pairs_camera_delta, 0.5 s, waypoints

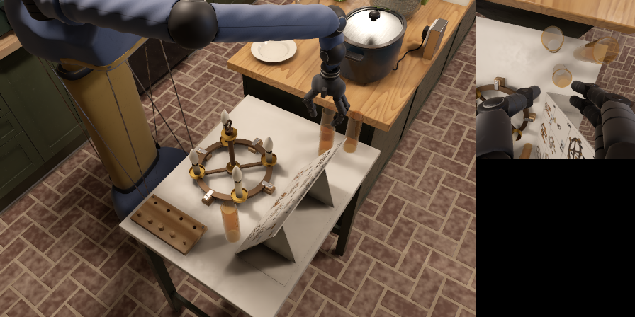R 299 -149 1463, 6 64 76, 88 32 -34, 55, tips 0 -40 176, 15 38 178, -15 38 178. Base. Camera 1255, -7 -64 -77

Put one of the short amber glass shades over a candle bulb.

position x=+20 y=+19 z=+27 rotation rx=-0.1 ry=+0.7 rz=-0.5 grip=+1 thumb thumb_x=+0 thumb_y=+1 thumb_z=+0 index index_x=+0 index_y=+0 index_z=-1 middle middle_x=+0 middle_y=+1 middle_z=+0 | base forward=+0 left=+0 turn_left=+0.0
